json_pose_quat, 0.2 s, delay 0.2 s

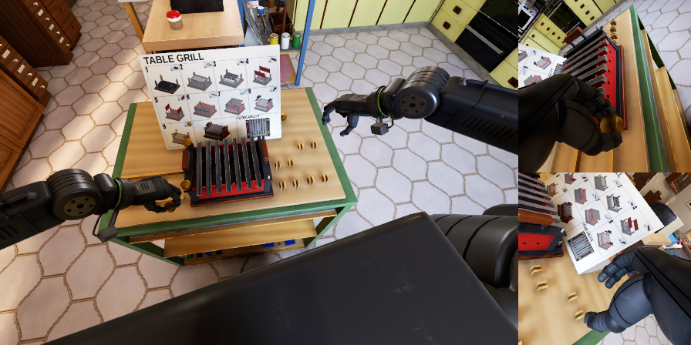R 422 -332 213, 9 5 -99, 90 42 10, 40, tips 12 13 104, 20 66 105, 6 66 105, -9 34 55, -18 32 50. L 377 135 124, 1 -3 -100, -29 96 -3, 19, tips 13 -21 104, 20 -54 106, 5 -52 106, -8 -36 48, -19 -34 44. Base. Head -18 59. Camera 116 -21 628, 48 -16 -86, -31 -95 0
{"right": {"position": [0.422, -0.332, 0.213], "rotation": [0.027, 0.535, 0.843, 0.045], "gripper": 0.040, "thumb": [0.012, 0.013, 0.104], "index": [0.020, 0.066, 0.105], "middle": [0.006, 0.066, 0.105], "ring": [-0.009, 0.034, 0.055], "little": [-0.018, 0.032, 0.050]}, "left": {"position": [0.377, 0.135, 0.124], "rotation": [0.002, -0.146, 0.989, -0.015], "gripper": 0.019, "thumb": [0.013, -0.021, 0.104], "index": [0.020, -0.054, 0.106], "middle": [0.005, -0.052, 0.106], "ring": [-0.008, -0.036, 0.048], "little": [-0.019, -0.034, 0.044]}, "base": [0.000, 0.000, 0.000], "head": [-0.313, 1.035]}

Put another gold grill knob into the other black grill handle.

{"right": {"position": [0.423, -0.332, 0.213], "gripper": 0.041, "middle": [0.006, 0.067, 0.105]}, "left": {"position": [0.366, 0.022, 0.149], "rotation": [-0.001, -0.046, 0.999, -0.017], "gripper": 0.005, "thumb": [0.014, -0.029, 0.103], "index": [0.019, -0.049, 0.104], "middle": [0.005, -0.051, 0.104], "little": [-0.018, -0.034, 0.044]}, "base": [0.000, 0.000, 0.001]}
